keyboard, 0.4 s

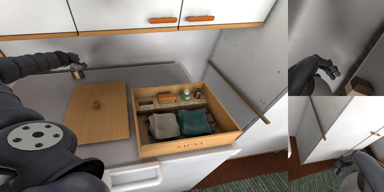R 469 310 47, 0 100 0, 60 0 80, 32, tips 15 23 124, 24 70 125, 6 71 125, -10 40 66, -21 39 60. L -436 457 717, -34 89 32, -7 31 -95, 35, tips 15 -22 124, 23 -72 125, 6 -72 125, -10 -40 66, -21 -39 59. Base. Head 37 45. Camera 544, 0 71 71, 100 0 0

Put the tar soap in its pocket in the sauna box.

L> f30 s1 e1 z17 thumb 0 8 0 index 1 -9 0 middle 0 -9 0
